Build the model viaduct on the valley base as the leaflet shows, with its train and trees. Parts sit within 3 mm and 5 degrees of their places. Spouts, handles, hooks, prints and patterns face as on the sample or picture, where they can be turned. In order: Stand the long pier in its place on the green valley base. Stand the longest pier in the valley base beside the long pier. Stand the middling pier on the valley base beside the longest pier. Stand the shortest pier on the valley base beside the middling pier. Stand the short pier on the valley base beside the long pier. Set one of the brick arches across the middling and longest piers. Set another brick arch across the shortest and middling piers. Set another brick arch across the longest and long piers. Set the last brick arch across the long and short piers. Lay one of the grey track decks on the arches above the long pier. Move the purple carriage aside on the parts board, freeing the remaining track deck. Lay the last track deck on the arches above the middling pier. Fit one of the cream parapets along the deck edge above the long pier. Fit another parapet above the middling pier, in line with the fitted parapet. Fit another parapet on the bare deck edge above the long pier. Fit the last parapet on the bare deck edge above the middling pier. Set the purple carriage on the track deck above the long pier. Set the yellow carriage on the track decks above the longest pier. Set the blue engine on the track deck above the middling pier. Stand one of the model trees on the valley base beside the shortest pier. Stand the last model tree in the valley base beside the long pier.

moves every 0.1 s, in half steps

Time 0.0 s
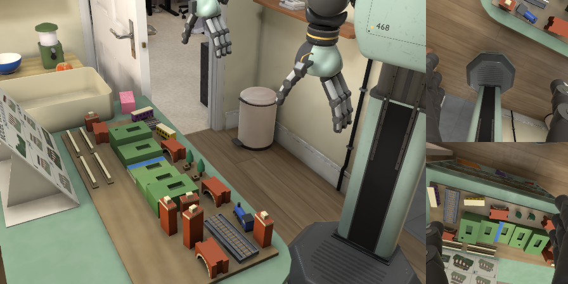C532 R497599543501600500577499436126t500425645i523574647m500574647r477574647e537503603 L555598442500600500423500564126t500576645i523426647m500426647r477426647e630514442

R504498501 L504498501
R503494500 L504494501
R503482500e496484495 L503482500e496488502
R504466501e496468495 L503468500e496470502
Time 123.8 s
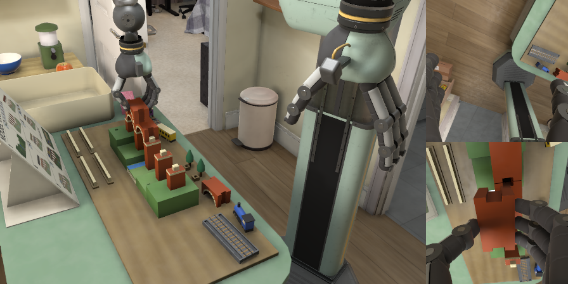C532 R455627499501600501588499547036t500472644i523526646m500526646r477526646e450530569 L548570371500600500423500564126t500576645i523426647m500426647r477426647e617482397

R565500439500494500500
R557500445500494500500e486496426
R550502455e490496437
R534506468498498499500e496498452
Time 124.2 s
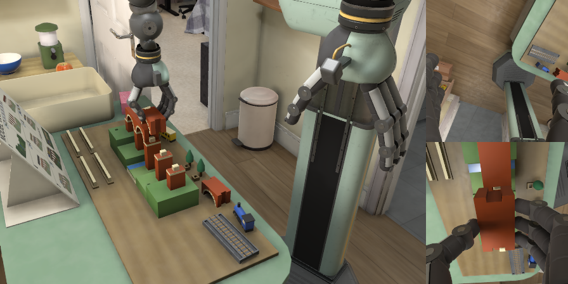C532 R467628488501600501586499550036t500472644i523526646m500526646r477526646e447529554 L548570371500600500423500564126t500576645i523426647m500426647r477426647e617483397

R523510480e497502468
R512512491e499508482
R504510501
R500504503
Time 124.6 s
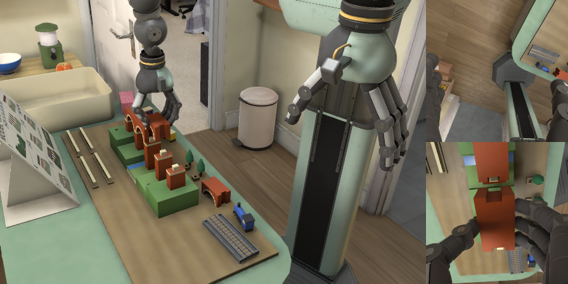C532 R469630486501600501586499551036t500472644i523526646m500526646r477526646e446530550 L548570371500600500423500564126t500576645i523426647m500426647r477426647e617482397

hold
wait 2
R502500501
R502504501503500500500
R502508501
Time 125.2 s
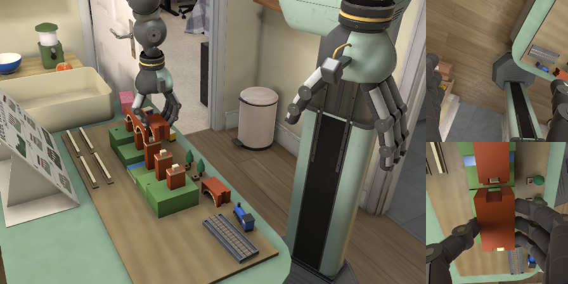C532 R468631486502600501586498551036t500472644i523526646m500526646r477526646e446531550 L548570371500600500423500564126t500576645i523426647m500426647r477426647e617482397

R502512501
R502518501
R502520504
R502520504
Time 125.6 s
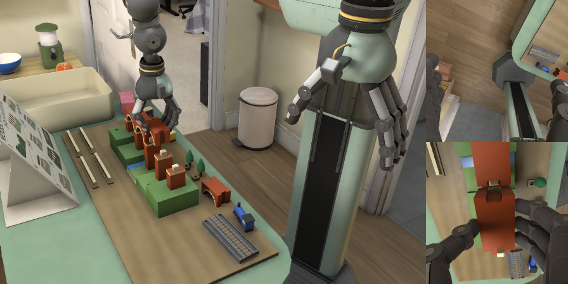C532 R468635486502600502586498551036t500472644i523526646m500526646r477526646e446533549 L548570371500600500423500564126t500576645i523426647m500426647r477426647e617482397

R500518503
R500514503
R502510501
R503508500
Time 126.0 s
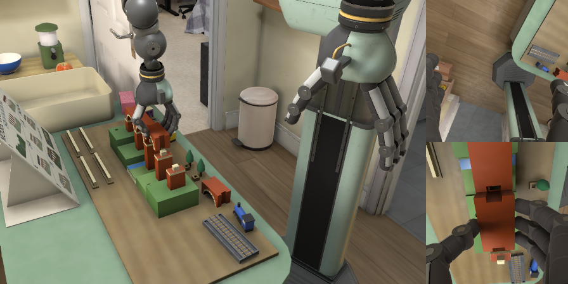C532 R468639487502600502586498551036t500472644i523526646m500526646r477526646e446534548 L548570371500600500423500564126t500576645i523426647m500426647r477426647e617482397

R503506500
R502504501
hold
hold
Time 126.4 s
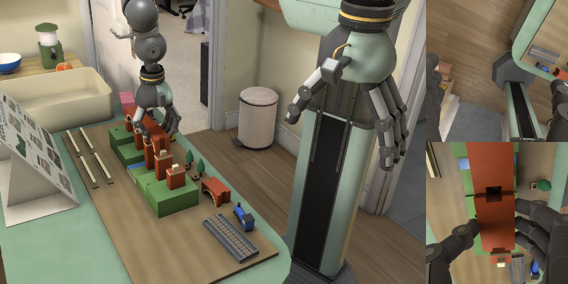C532 R468640487502600502586498551036t500472644i523526646m500526646r477526646e446535548 L548570371500600500423500564126t500576645i523426647m500426647r477426647e617482397

hold
hold
R502502501
R503506500
R504508501
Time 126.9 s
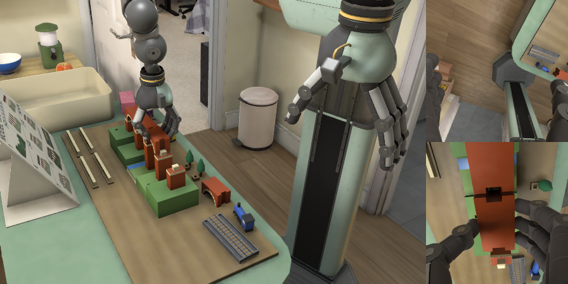C532 R468641486502600502586498551036t500472644i523526646m500526646r477526646e446536548 L548570371500600500423500564126t500576645i523426647m500426647r477426647e617482397

R503508502
R502506501
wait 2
Rt500517495i500490498m500490498r500490498
Rt500506498i500497499m500497499r500497499
Rt500499500i500501500m500501500r500501500
hold
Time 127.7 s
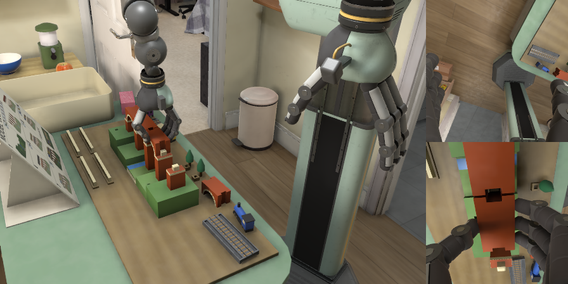C532 R468642486502600502586498551039t500471645i523528647m500528647r477528647e446536547 L548570371500600500423500564126t500576645i523426647m500426647r477426647e617482397

Ri500501500m500501500r500501500
Rt500499500i500501500
Rt500497500i500503500m500503500r500503500
Rt500493500i500507500m500507500r500507500
Rt500493500i500506500
Rt500495500r500504500
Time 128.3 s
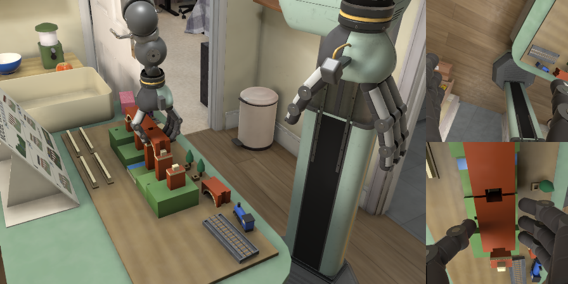C532 R468643486502600502586498551052t500465645i523534647m500534647r477534647e446536547 L548570371500600500423500564126t500576645i523426647m500426647r477426647e617482397

hold
hold
R502496501
R502488501
R504478501
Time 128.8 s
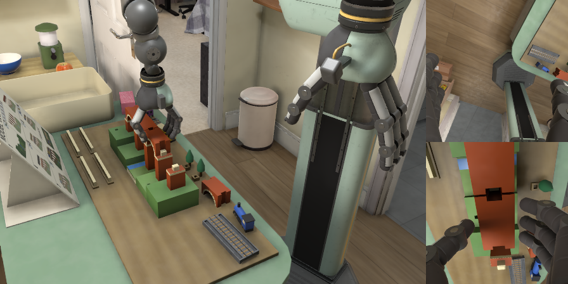C532 R468641486502600502586498551054t500463645i523535647m500535646r477534647e446536548 L548570371500600500423500564126t500576645i523426647m500426647r477426647e617482397

R508466499
R518458493502498501500
R536464482e498478466
R559480472500496500500
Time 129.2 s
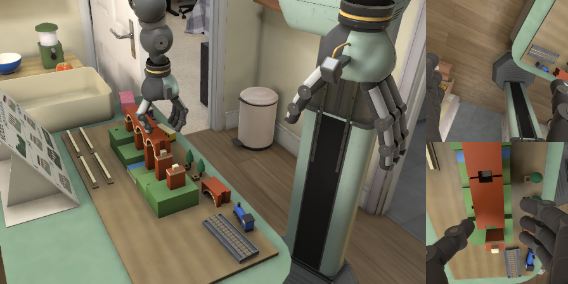C532 R474634484501600502586498552054t500463645i523535647m500535646r477534647e446532545 L548570372500600500423500564126t500576645i523426647m500426647r477426647e617482397

R579496460499494502500
R591512454499494502500
R596526453498494499500
R592538455498494499500
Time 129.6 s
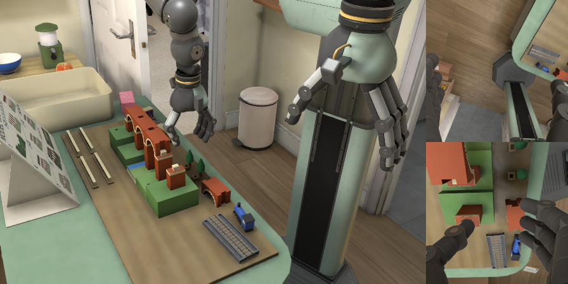C532 R493638474501600501583499555054t500463645i523535647m500535646r477534647e448536527 L548570371500600500423500564126t500576645i523426647m500426647r477426647e617482397

R583552460499494502500
R575564464
R559568472498496499500e534548436
R542566482
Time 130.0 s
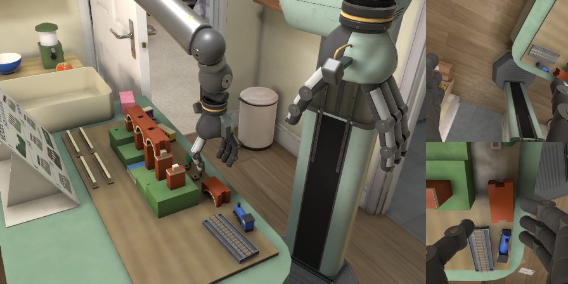C532 R507651466500600501581499558054t500463645i523535647m500535646r477535647e455546509 L548570371500600500423500564126t500576645i523426647m500426647r477426647e617482397

R526560489
R514550495
R506534499499500502500
R503520502
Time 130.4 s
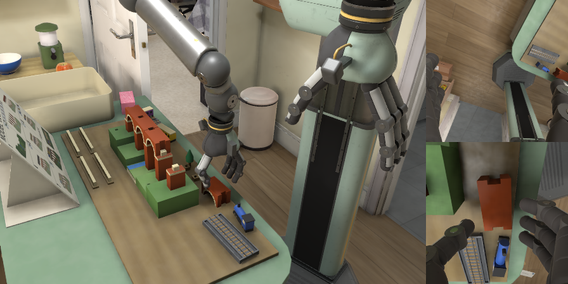C532 R510661465500600501581500558054t500463645i523535647m500535646r477535647e459553505 L548570371500600500423500564126t500576645i523426647m500426647r477426647e617482397

R500508503
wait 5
R500498503
hold
hold
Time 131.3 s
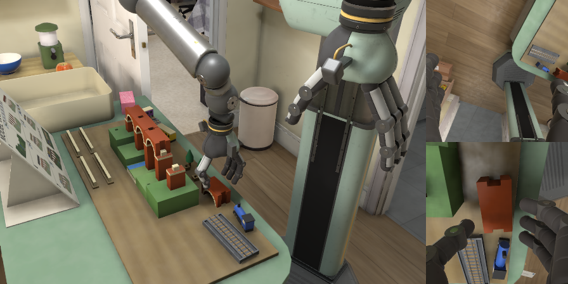C532 R510662465500600501581500558054t500463645i523535647m500535646r477535647e459554505 L548570371500600500423500564126t500576645i523426647m500426647r477426647e617482397

R499506502
R499512502498500499500
R500520503
R498526503
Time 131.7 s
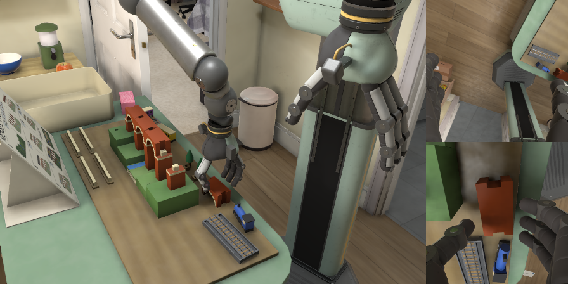C532 R510665465501600500581500558054t500463645i523535647m500535646r477535647e459556506 L548570371500600500423500564126t500576645i523426647m500426647r477426647e617482397

R499522502
R502514501
hold
R502502504
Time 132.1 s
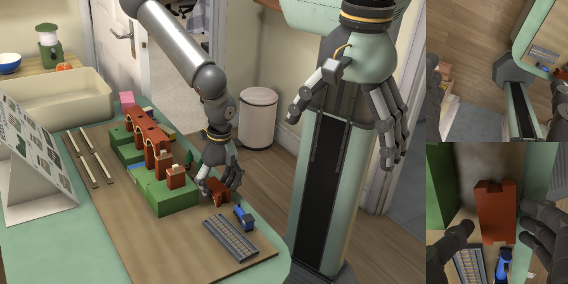C532 R510668465501600500581500558054t500463645i523535647m500535646r477535647e460558506 L548570371500600500423500564126t500576645i523426647m500426647r477426647e617482397

hold
R500498503
Rt500501500i500498500m500498500r500498500
Rt500505500i500495500m500495500r500495500
hold
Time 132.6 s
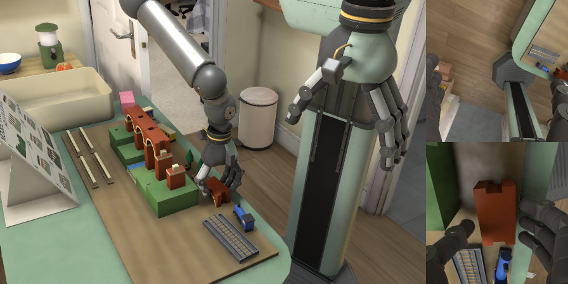C532 R510668465501600500581500558051t500464645i523533647m500534647r477533647e460558506 L548570371500600500423500564126t500576645i523426647m500426647r477426647e617482397

Rt500505500i500495500m500495500r500495500
Rt500505500i500495500m500495500r500495500
Rt500504500i500495500m500495500r500495500
Rt500505500i500495500m500495500r500495500
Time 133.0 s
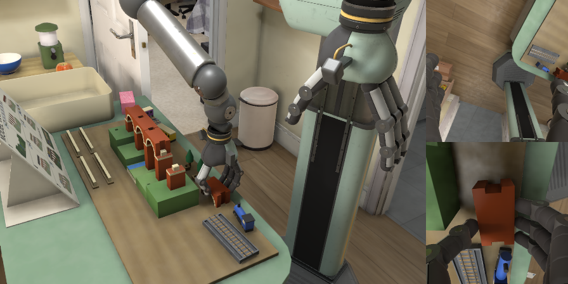C532 R510668465501600500581500558041t500469645i523528647m500528647r477527647e460558506 L548570371500600500423500564126t500576645i523426647m500426647r477426647e617482397

Rt500499500i500499500m500495500r500499500
Rt500504499i500498499m500498499r500498499
Rt500514496i500494498m500495498r500494498
Rt500523493i500489497m500491497r500489497
Rt500524492i500488497m500489497r500488497
Ri500487497m500488497
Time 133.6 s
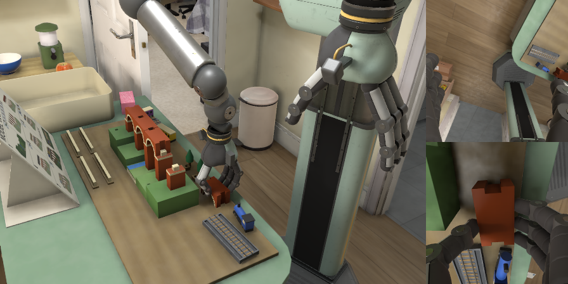C532 R510668465501600500581500558036t500472644i523526646m500526646r477526646e460558506 L548570371500600500423500564126t500576645i523426647m500426647r477426647e617482397

Rr500487497
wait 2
R502492501
R502482501
R499468502
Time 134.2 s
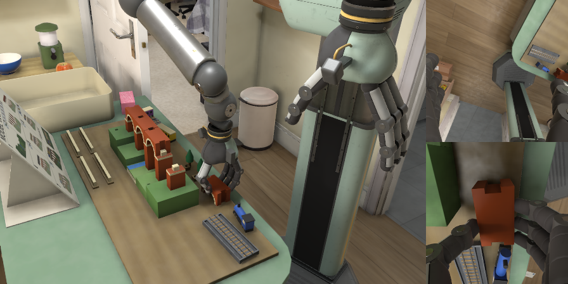C532 R510666465501600500581500558036t500472644i523526646m500526646r477526646e459557506 L548570371500600500423500564126t500576645i523426647m500426647r477426647e617482397

R496452502
R493436502e487456500
R489420501
R482408504
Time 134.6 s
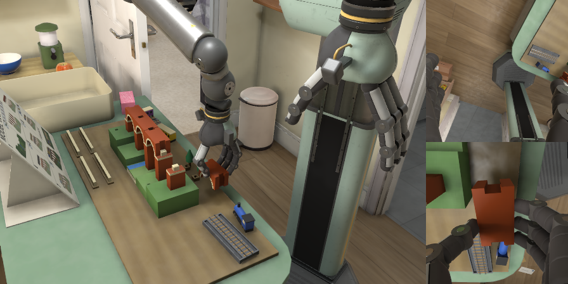C532 R507651465501600500581500558036t500472644i523526646m500526646r477526646e456548507 L548570371500600500423500564126t500576645i523426647m500426647r477426647e617482397

R471402505503502500500e479432521
R458406506503504500500e480412523
R448414505500504500500e479416537
R438430508500506500500e481444551
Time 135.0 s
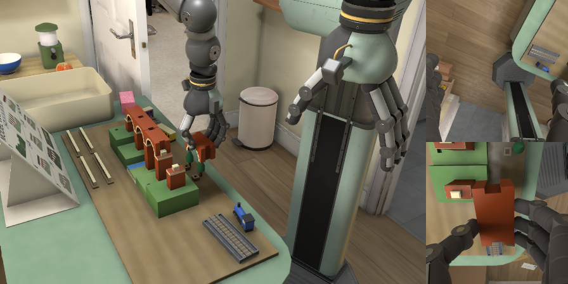C532 R497632466501600500583499556036t500472644i523526646m500526646r477526646e452532514 L548570371500600500423500564126t500576645i523426647m500426647r477426647e617482397

R434452507500506500500e484464551
R434478507500506500500
R438494505500506500500
R450508507
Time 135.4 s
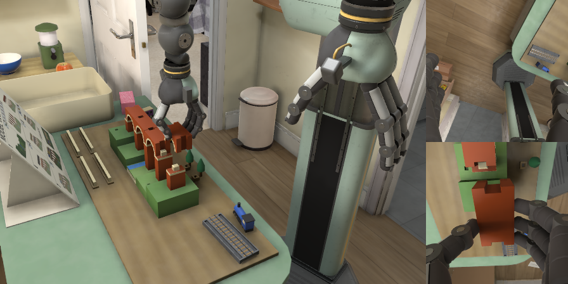C532 R483628467501600500585499552036t500472644i523526646m500526646r477526646e448527525 L548570371500600500423500564126t500576645i523426647m500426647r477426647e617482397

R464508505502502501500
R479510504
R493510502
hold
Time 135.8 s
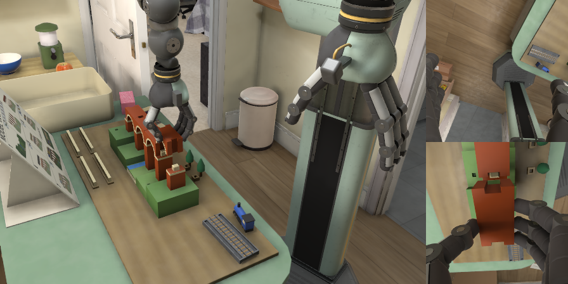C532 R479631468501600501586499552036t500472644i523526646m500526646r477526646e448528527 L548570371500600500423500564126t500576645i523426647m500426647r477426647e617482397

hold
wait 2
R502500501
R502504501
R502510501
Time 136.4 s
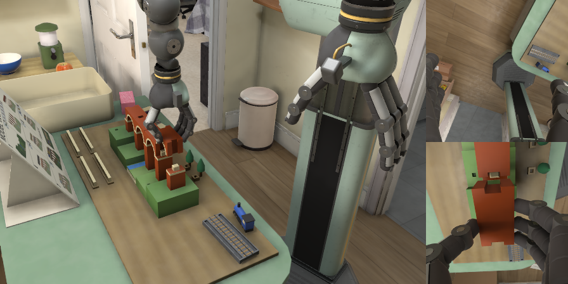C532 R479631468501600501585499552036t500472644i523526646m500526646r477526646e448528527 L548570371500600500423500564126t500576645i523426647m500426647r477426647e617482397

R502514501
R503518502
R502520504
R499520504
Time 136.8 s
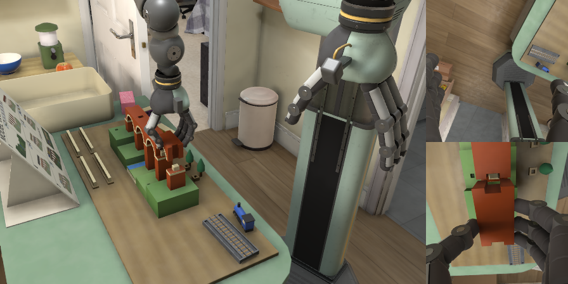C532 R479635468501600501585499552036t500472644i523526646m500526646r477526646e448531526 L548570371500600500423500564126t500576645i523426647m500426647r477426647e617482397

R499518504
R502516504
R502512504
R502508501
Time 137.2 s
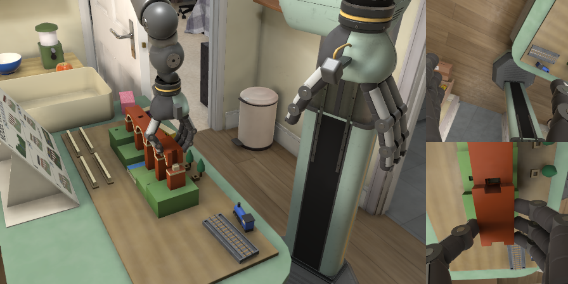C532 R479639468501600501585499552036t500472644i523526646m500526646r477526646e448533526 L548570371500600500423500564126t500576645i523426647m500426647r477426647e617482397

R500506500
hold
R502500501
hold
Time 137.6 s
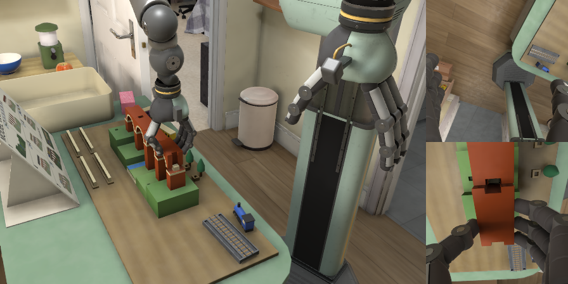C532 R479640468501600501585499552036t500472644i523526646m500526646r477526646e448534525 L548570371500600500423500564126t500576645i523426647m500426647r477426647e617482397

hold
R502502501
R502506501
R502510501
R502508501
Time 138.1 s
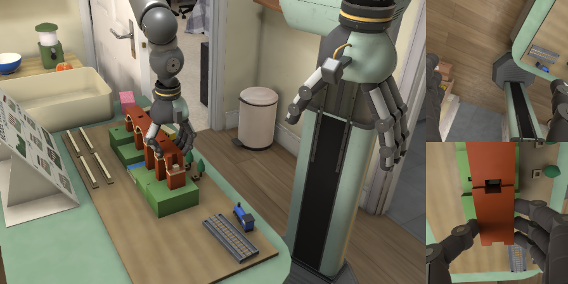C532 R479642468501600501585499552036t500472644i523526646m500526646r477526646e448535525 L548570371500600500423500564126t500576645i523426647m500426647r477426647e617482397

R502504501
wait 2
Rt500512497i500493499m500494499r500494499
Rt500501500i500499500m500499500r500499500
Rt500499500i500501500m500501500r500501500
hold
Rt500499500i500501500m500501500r500501500
Ri500501500m500501500r500501500
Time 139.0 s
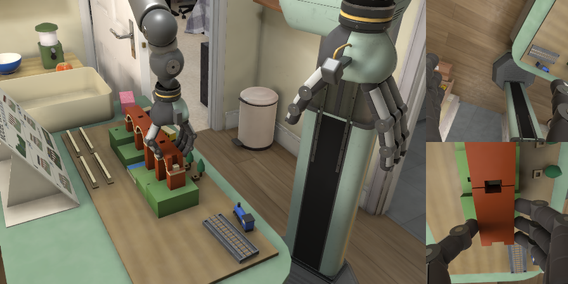C532 R479642468501600501585499552041t500469645i523528647m500528646r477528647e448535525 L548570371500600500423500564126t500576645i523426647m500426647r477426647e617482397

Rt500495500i500505500m500505500r500505500
Rt500490500i500509500m500509500r500509500
Rt500491500r500509500
Rt500495500
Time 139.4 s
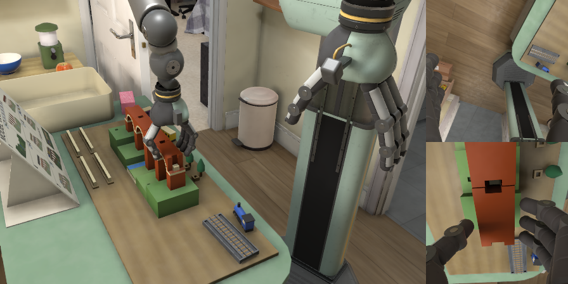C532 R479642468501600501585499552056t500462645i523536647m500535646r477536647e448535525 L548570371500600500423500564126t500576645i523426647m500426647r477426647e617482397

hold
hold
R502494504m500501500
R502486504
R503474500
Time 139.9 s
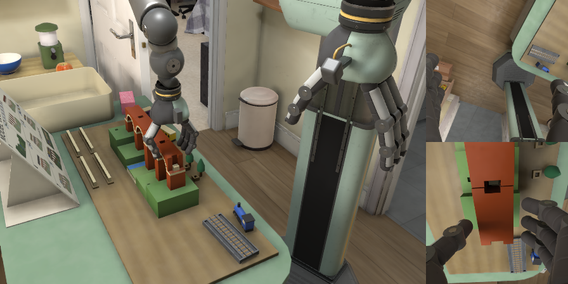C532 R479641468501600501585499552058t500461645i523537647m500537646r477537647e448534526 L548570371500600500423500564126t500576645i523426647m500426647r477426647e617482397

R505462496
R515462487e503478482
R532472469498500499500e509480462
R548486451500498500500e517492435
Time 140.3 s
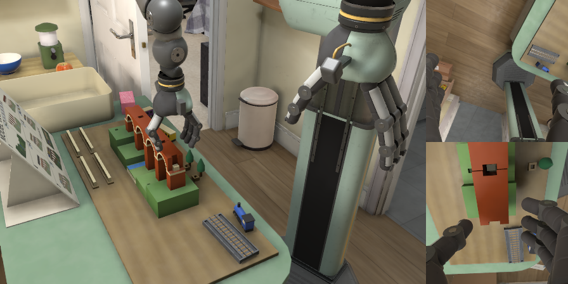C532 R482634465501600500585499552058t500461645i523537647m500537646r477537647e449530522 L548570371500600500423500564126t500576645i523426647m500426647r477426647e617482397

R560496435500496500500
R569504427
R571508423500498500500
R572516426500496500500
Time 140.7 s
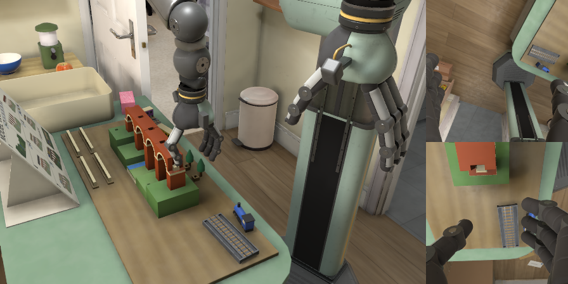C532 R496635449501600501584499554058t500461645i523537647m500537646r477537647e456532503 L548570371500600500423500564126t500576645i523426647m500426647r477426647e617482397

R570522428
R568530431497496500500
R565538431
R559546437499498502500e568534431
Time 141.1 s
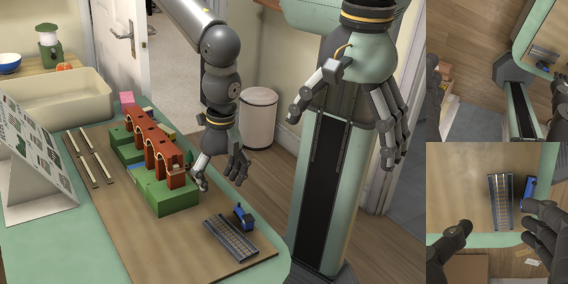C532 R511642433501600500583499556058t500461645i523537647m500537646r477537647e469539486 L548570371500600500423500564126t500576645i523426647m500426647r477426647e617482397

R555554441500498500500e572536439
R546560452498496499500e565540451
R536562462
R521558479
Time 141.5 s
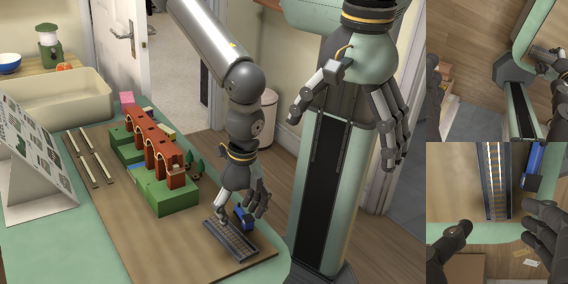C532 R521655422501600501582499558058t500461645i523537647m500537646r477537647e483547475 L548571371500600500423500564126t500576645i523426647m500426647r477426647e617482397

R511548489
R505538496
R502524501
R502512501
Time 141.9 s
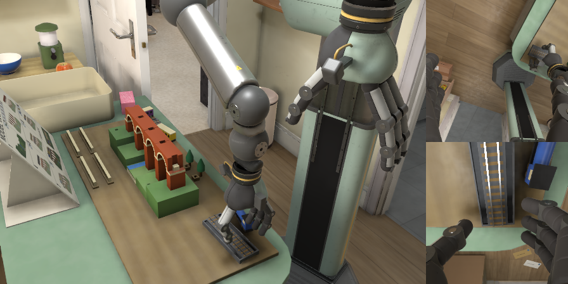C532 R523664420501600500582499558058t500461645i523537647m500537646r477537647e488553473 L548570371500600500423500564126t500576645i523426647m500426647r477426647e617482397

hold
hold
hold
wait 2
R498498503
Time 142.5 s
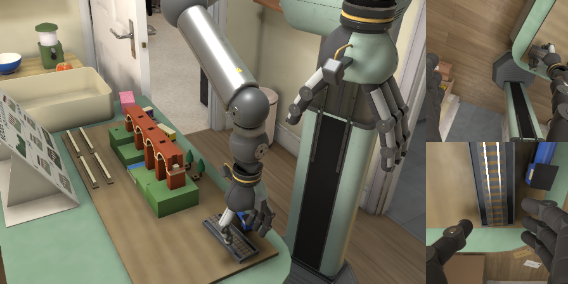C532 R523664419501600500582499558058t500461645i523537647m500537646r477537647e488553473 L548570371500600500423500564126t500576645i523426647m500426647r477426647e617482397

R496498505
hold
hold
hold
R500504503499500502500
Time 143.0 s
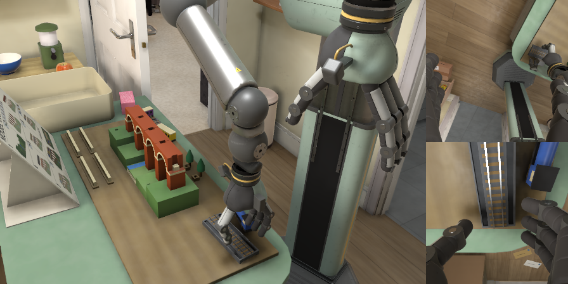C532 R523664420501600500582499558058t500461645i523537647m500537646r477537647e488553473 L548570371500600500423500564126t500576645i523426647m500426647r477426647e617482397

R500510503
R502522504
R499532504
R500534503
